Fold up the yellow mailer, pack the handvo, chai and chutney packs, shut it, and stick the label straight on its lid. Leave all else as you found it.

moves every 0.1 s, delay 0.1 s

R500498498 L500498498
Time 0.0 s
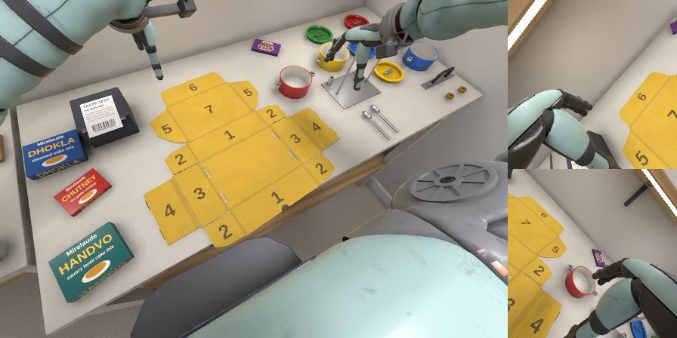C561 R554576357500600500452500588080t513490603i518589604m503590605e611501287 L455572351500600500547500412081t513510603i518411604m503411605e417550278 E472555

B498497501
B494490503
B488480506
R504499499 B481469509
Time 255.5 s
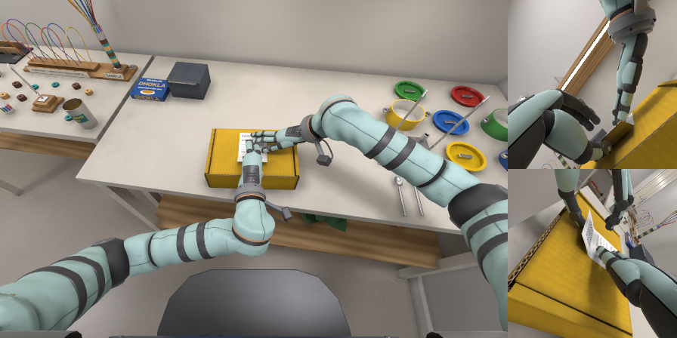C557 R522623345501600509406498535030t547587562i523625575m503636576e600587289 L501610333494564577504577436026t513480604i517442605m504442605e431613270 E500552

Ri500492510m502491512
Ri500492510m502490512
Ri500491510m502490513 L499499499
Ri500491510m502489513 L499499498
Ri500492509m502489513 L499499496
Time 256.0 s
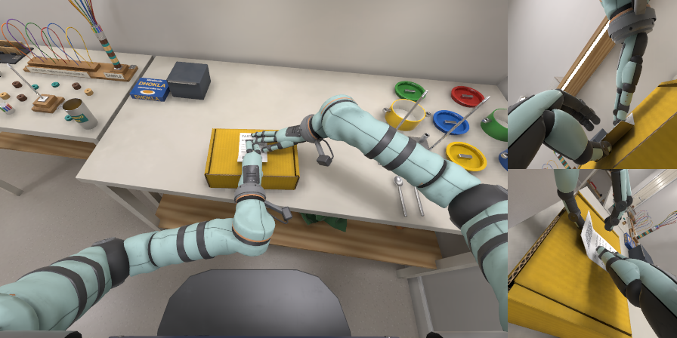C557 R521622345500600510406497535028t547587562i523624577m503634579e600587289 L501610333494564577504577436026t513480604i517442605m504442605e431613270 E500552

Rm502487515 L499500495
Ri500492509 L499500494
Rm502486515 L499499494
Ri500491510m502485516 L499498496
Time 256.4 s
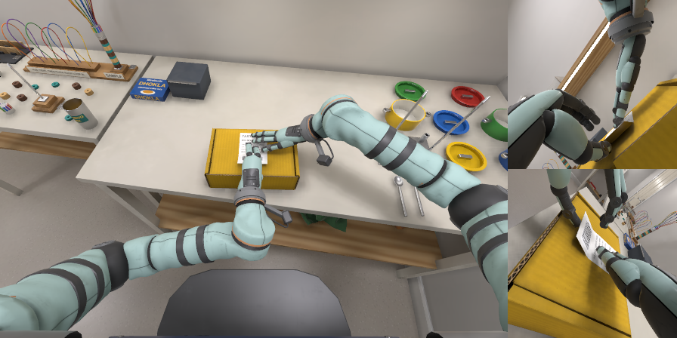C557 R521622345500600510407497535028t547587562i523623578m503633580e600587289 L500611330494564576504577436026t513480604i517442605m504442605e431614269 E500552

Ri500491510m503484516 L500499498
Ri500490510m503483517
Ri500489511m503482517
Rm503481517
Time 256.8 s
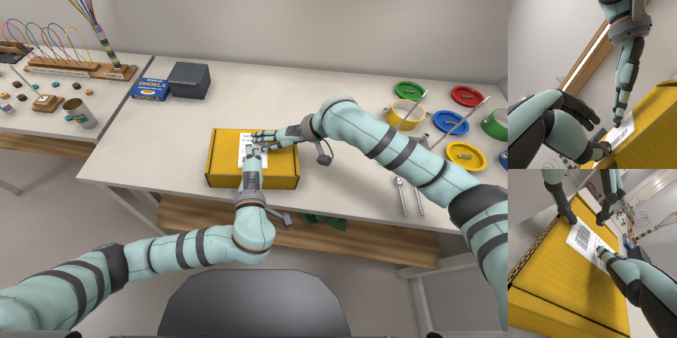C557 R521622345500599510407496535026t547587562i523621580m503631582e600587289 L501611330494564577504577436026t513480604i517442605m504442605e431614268 E500552

Rm503481518
Ri499490510
R503510499497500493500m503481517 L500499501
Ri499490510m503480518
Rm502479518
Rm502479518
Rm502478518
R503509499m503478518 L498496499t500504500i500496500m500496500
R502504499m503478518 L489484497500501500500t500509500i500491500m500491500e490497503
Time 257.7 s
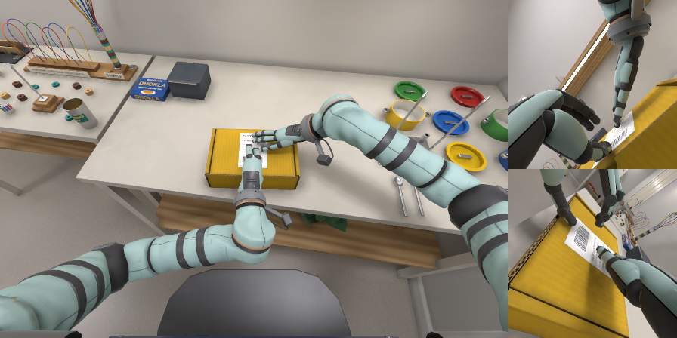C557 R521621345499599511407495535025t547587562i523620582m503630584e600587289 L501611330494564577504577436026t513480604i517442605m504441605e431614268 E500552

R501498499m503478518 L478473495499502500500t500514500i500486500m500486500e478494503
R500495498m502478518 L464478499497505500500t500517500i500483500m500483500e459488502
R500494496i499493506m502481515 L454490505497508500500t500514500i500487500m500487500e441478500
R500495489i499495504 L450495507497508501500i500492500m500492500e434468498
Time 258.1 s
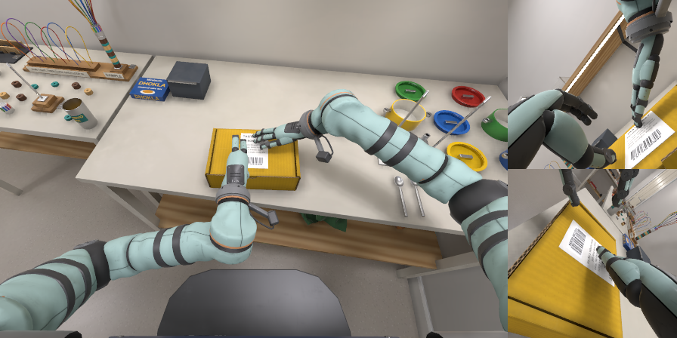C557 R520619344501600509406498535018t547587562i522614588m504624591e600585290 L491603328498566575501575434052t512493604i517428605m504428605e421611268 E500552

R501497481i500502499m502485510 L450496507496508501500e434459496
R501502478i501509492m502488508 L450495507496509500500e435449492
R501506479i501509491m502491506 L450495507496509500500e439441487
R501509486i501506493m504494504 L450496508496509501500e447434482
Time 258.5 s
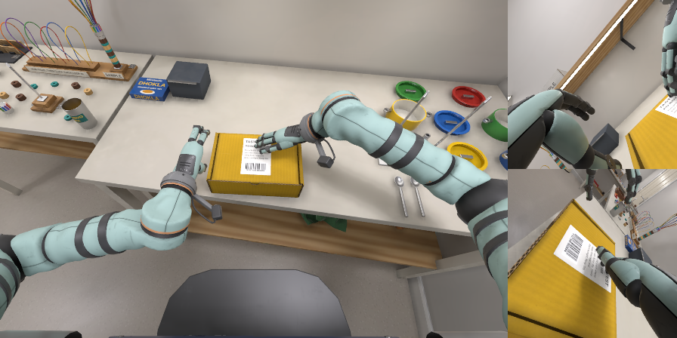C557 R520617337503600509407500536016t547587562i522616587m501617597e603585288 L467601332509571570490571430069t512501604i517420605m503420605e385586264 E500552

R502512494m506495504 L453497507496508501500e460436480
R503516498m506495504 L471498504497505501500
R504519498i500501499m507495505 L490499502
R503517499m507494506
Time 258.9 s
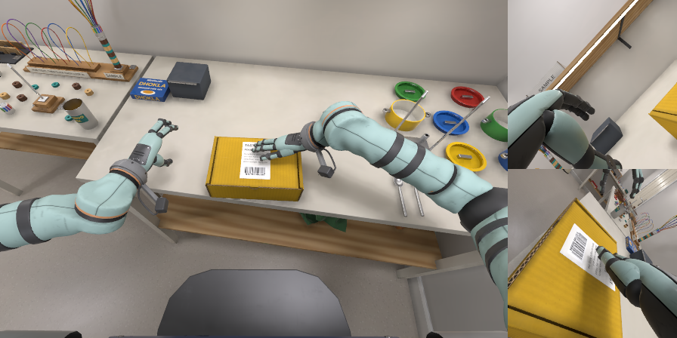C557 R521620336501599511407497536022t547587562i523620582m500625590e604587286 L451601334515574565482567428069t512502604i517420605m504420605e374568259 E500552

R500512500m508493507
R498502500m508490510e493498508
R495495498
R496491492i499499501
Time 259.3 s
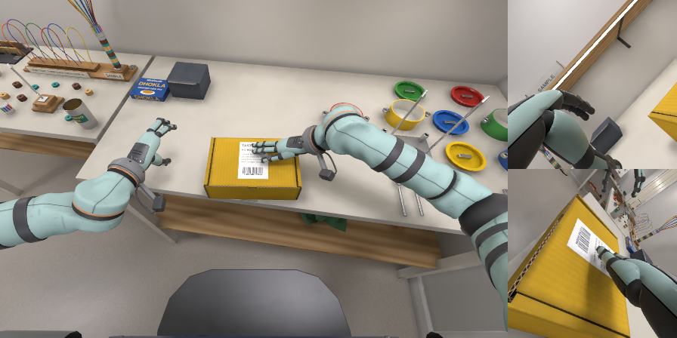C557 R521621336501599510407497536025t546587562i523621580m503630584e603588286 L451601334515574565483567428069t512502604i517420605m504420605e374568259 E500552

R498492484m506492507
R500496478m504493506
R501501477m503497502
R501505485
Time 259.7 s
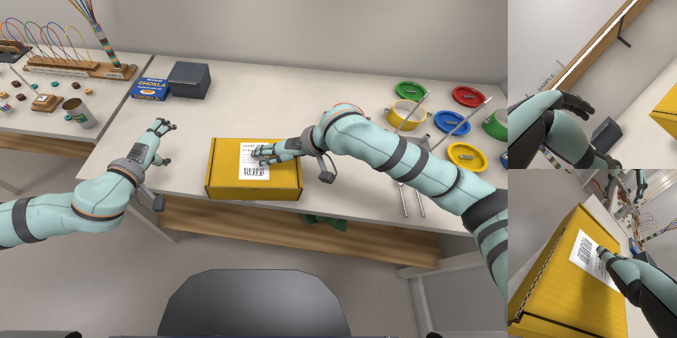C557 R520618329504600509407501536021t546587562i522620581m508623592e605587285 L451601334515574565483567428069t512502604i517420605m503420605e374568258 E500552

R501508494m502498501
R502512498m501498501
R504515499m501498502
R503513499m500496504
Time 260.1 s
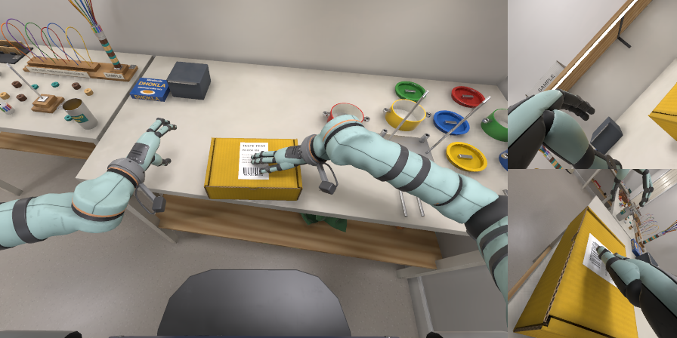C557 R521621327503600509407499536025t546587562i522621581m506629584e606589283 L451601334515574565483567428069t512502604i517420605m504420605e374569259 E500552

R501508499i501499501m500496506
R498500500m500493508
R496492500
R497489500m500492509
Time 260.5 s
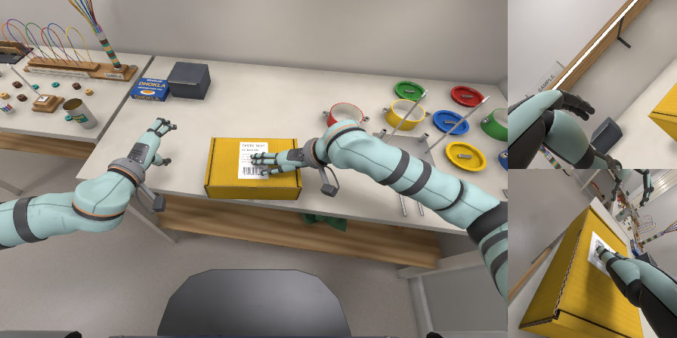C557 R521621327502600509407499536025t546587562i522621580m505630583e606588284 L451601334515574565483567428069t512502604i517420605m504420605e374569259 E500552

R500489499i500499501m500493508
Rm499494506
R502497498m499501499
R501498499m499504496
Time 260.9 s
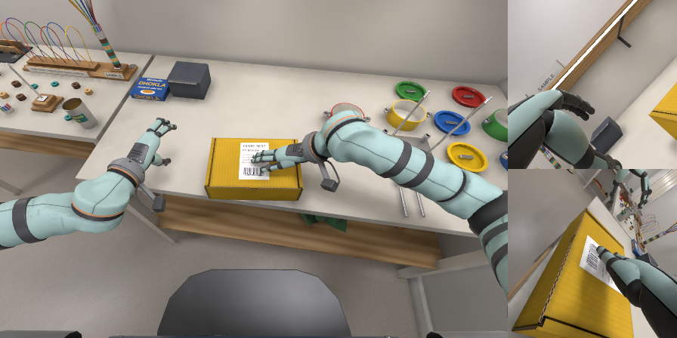C557 R521617326505600508406502535021t546587562i523620581m505623592e606586285 L451601334515574565483567428069t512502604i517420605m503420605e374568258 E500552

Ri500501500m499506494
hold
hold
R515485499
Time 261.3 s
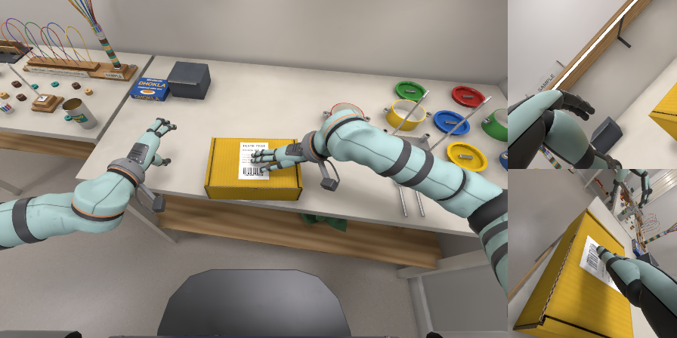C557 R521617326506600508406503535024t546587562i523621581m504628586e606585285 L451601334515574565483567428069t512502604i517420605m504420605e374568258 E500552

R532473499e525480491
R543476499e531479482
R549485500
R551489500
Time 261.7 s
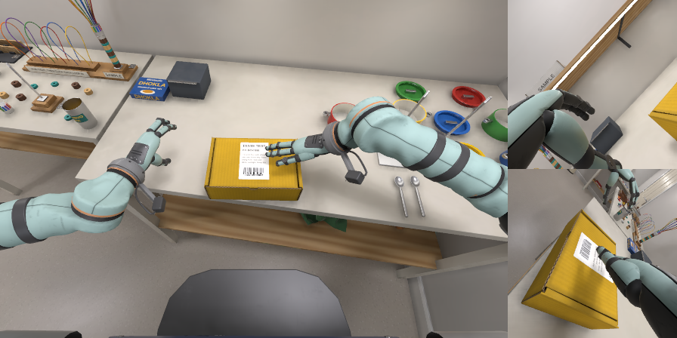C557 R535609327505600508406502535025t546587562i523621581m504629586e619576278 L451601334515574565483567428069t512502604i517420605m504420605e374568258 E500552

R551489500
R551489501
R547490501e518482474
R528494500
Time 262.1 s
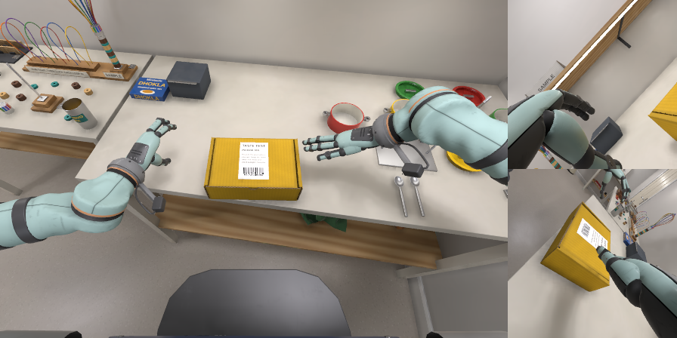C557 R557605328505600508406502535025t546587562i523621581m504629586e629566265 L451601334515574565483567428069t512502604i517420605m504420605e374568258 E500552

R510497499
hold
hold
R478503494500500500500
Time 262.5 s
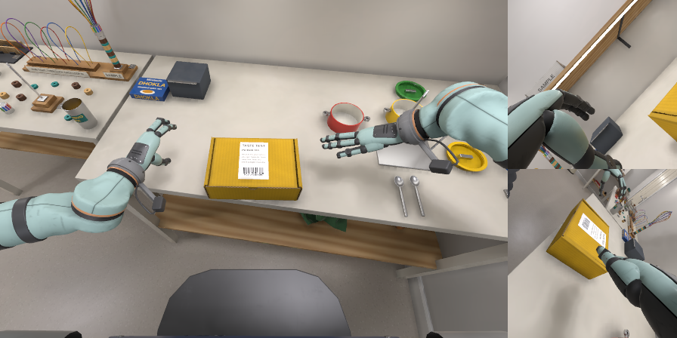C557 R562604328505600508406502535025t546587562i523621581m504629586e630565264 L451601334515574565483567428069t512502604i517420605m504420605e374568258 E500552

R458507489
R450507487
R450507487501499501500
R450508487e474526524
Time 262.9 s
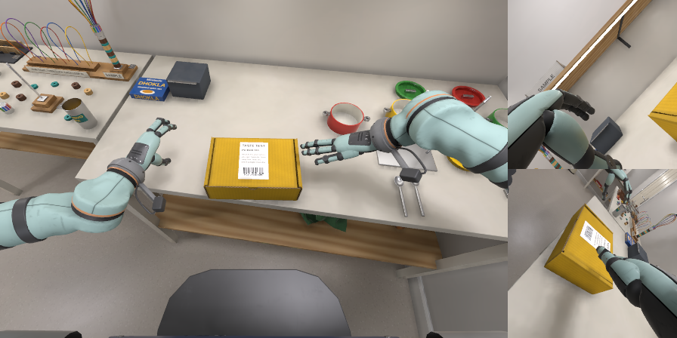C557 R545607323506600508406502535024t546587562i523621581m504629586e623573274 L451601334515574565483567428069t512502604i517420605m504420605e374568258 E500552

R451509488e470527524
R455516490e468528519
R461522492500499502500
R477520495
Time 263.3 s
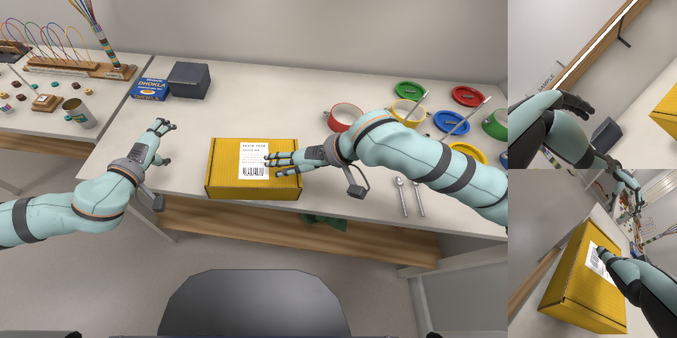C557 R527612319505600508406502535025t546587562i523621581m504629586e613582281 L451601334515574565483567428069t512502604i517420605m504420605e374568258 E500552

R493514498
R501510499501500500500
R502508499
R503507499
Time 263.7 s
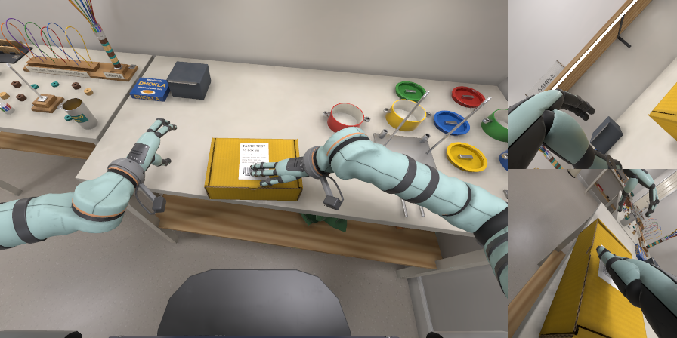C557 R521620318504600509406501534025t546587562i523621581m503630584e608589280 L451601334515574565483567428069t512502604i517420605m504420605e374568258 E500552

R503507499i499497503
R502506499i500497503m501497504
Ri500498502m501496505
hold
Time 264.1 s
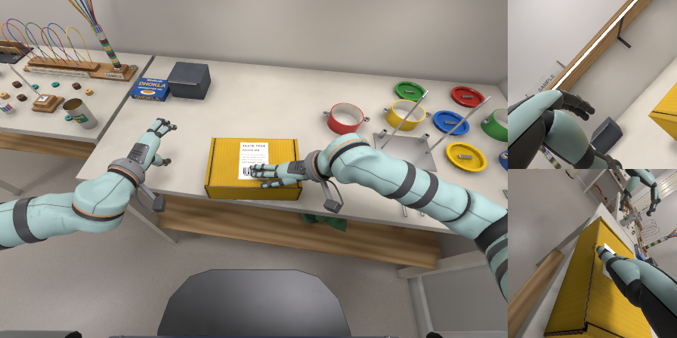C557 R521622319502600510406498534027t546587562i522622579m503633581e609590278 L451601334515574565483567428069t512502604i517420605m504420605e374569259 E500552

Ri500497503m501494507
Rm502495507
Rm502494507
R501502500m502493508
R501502504
R502502508m502492509
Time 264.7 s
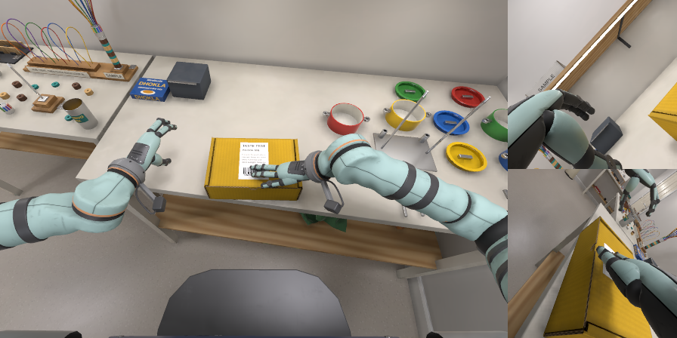C557 R521622319501600510406498534027t546587562i523622579m504632582e608590279 L451601334515574565483567428069t512502604i517420605m504420605e374569259 E500552

R502502512i500497504m500492509
R502502516i499498503
R502503518i499497504m497492509
R502503518
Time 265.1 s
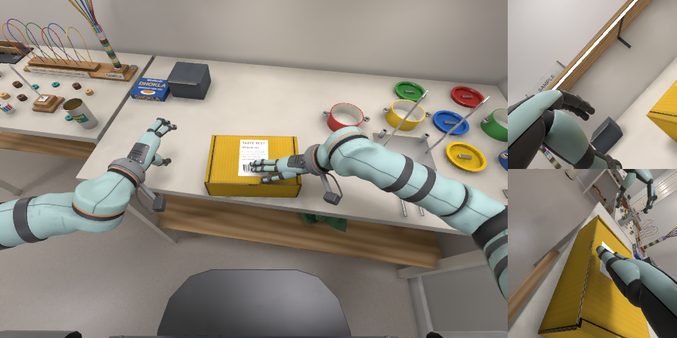C557 R521622324501600510406498533026t546587562i523621580m508631582e607589282 L451601334515574565483567428069t512502604i517420605m504420605e374569259 E500552

R502503516i498496504m496491510
R503503513i498496504
R503503508m495490511
Rm495490511
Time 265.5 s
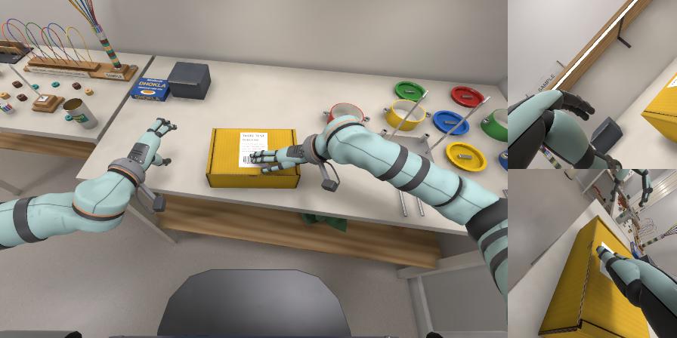C557 R521622330501600510406497533025t546587562i523620581m507631583e606588284 L451601334515574565483567428069t512502604i517420605m504420605e374569259 E500552

R502503501i499496504m494489511
Ri499496504m494489511
R502503501i499496504m494489511
R502498501i499496504m493489511
R501491501
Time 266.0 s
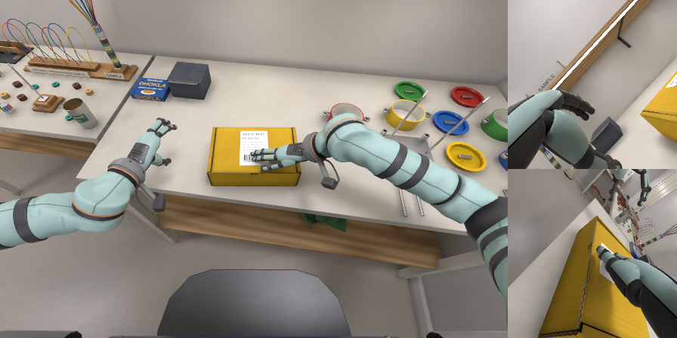C557 R521621331500599510406497533024t546587562i522619583m505629585e606588284 L451601334515574565483567428069t512502604i517420605m504420605e374569259 E500552

R501484501m494490510
R504478500i501502498m498492507e502488509
R518471497i501503497m502502498e514482501
R534468495i501504497m504508492e527475491
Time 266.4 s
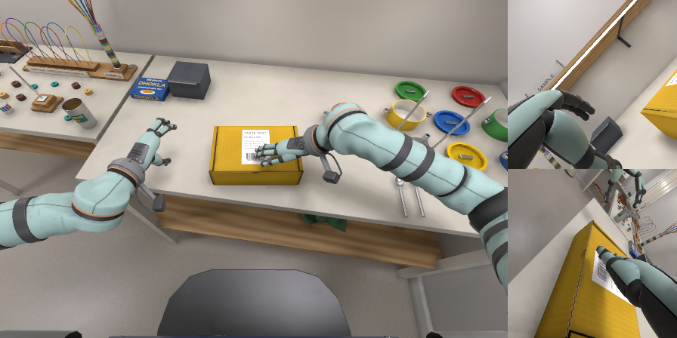C557 R522613330503600509406500534017t546587562i522617585m499618596e608582285 L451601334515574565483567428069t512502604i517420605m504420605e374568258 E500552

R546476494i501503498m504510491e533475480
R552486493e534479470
R554491493i500501499m501503497e532480466
R554493493i500501498m500501498
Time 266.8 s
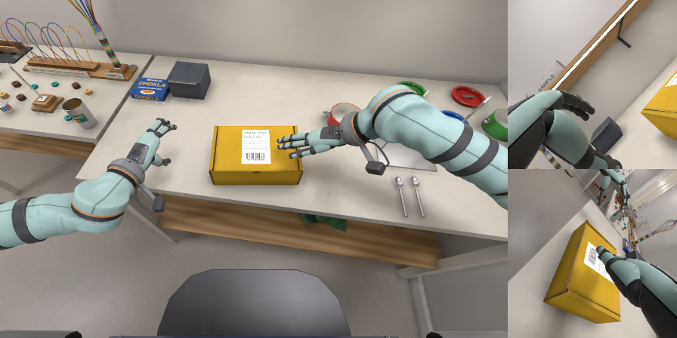C557 R542605328503600509406500534024t547587562i523621582m503629586e623572274 L451601334515574565483567428069t512502604i517420605m504420605e374568258 E500552

R554493493m500501498
R550493494
R531495496i500501499m500501498
hold
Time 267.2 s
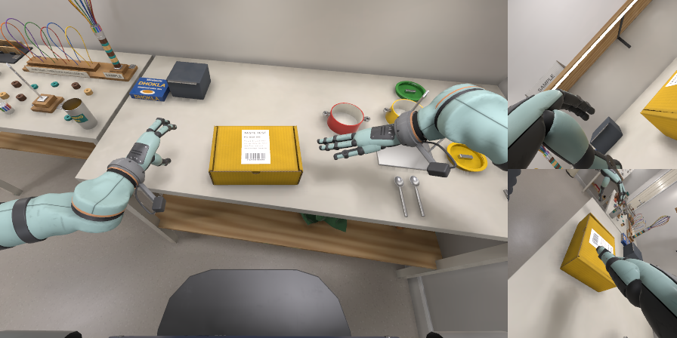C557 R564603326503600509406500534023t546587562i522620583m503628587e632563261 L451601334515574565483567428069t512502604i517420605m504420605e374568258 E500552

hold
Ri500502498
hold
R500499498
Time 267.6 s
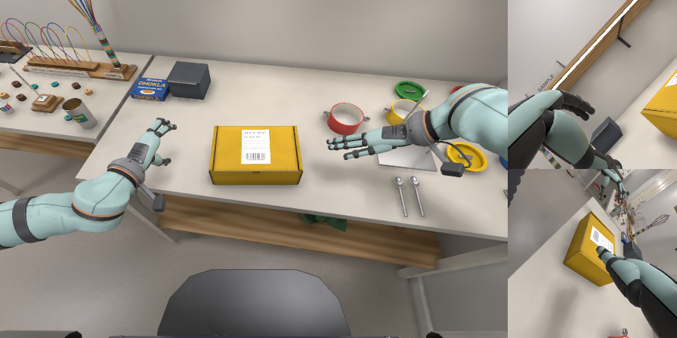C557 R565602326504600509406500534024t546587562i522621581m503627589e632563261 L451601334515574565483567428069t512502604i517420605m504420605e374568258 E500552

hold
hold
hold
hold
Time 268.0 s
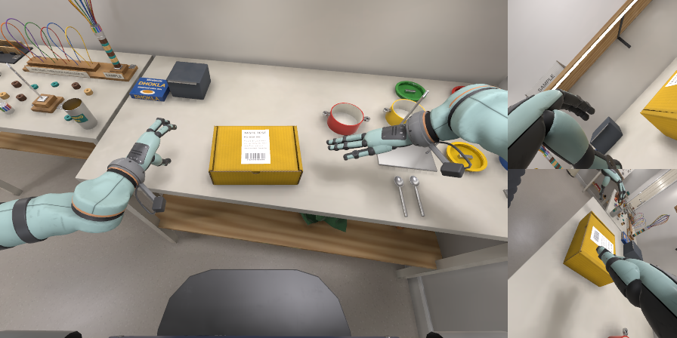C557 R565602326504600509406500534024t546587562i522621581m503627589e632563261 L451601334515574565483567428069t512502604i517420605m504420605e374568258 E500552

hold
hold
hold
hold
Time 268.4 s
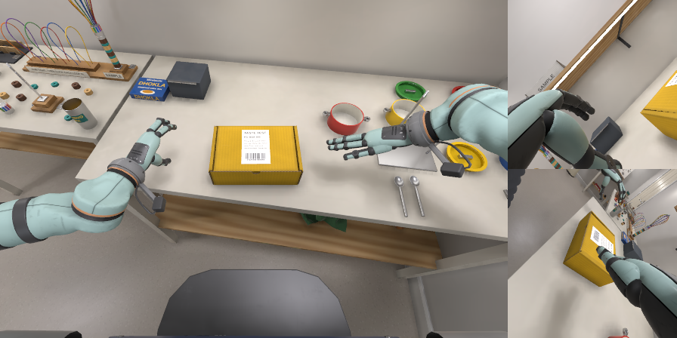C557 R565603326504600509406500534024t546587562i522621581m503627589e632563261 L451601334515574565483567428069t512502604i517420605m504420605e374568258 E500552

hold
hold
hold
hold
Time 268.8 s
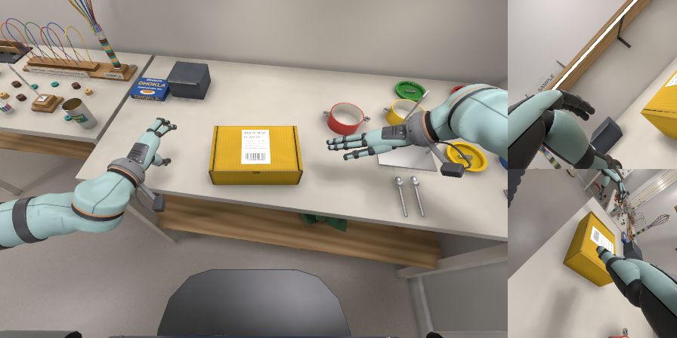C557 R565603326504600509406500534024t546587562i522621581m503627589e632563261 L451601334515574565483567428069t512502604i517420605m504420605e374568258 E500552

done
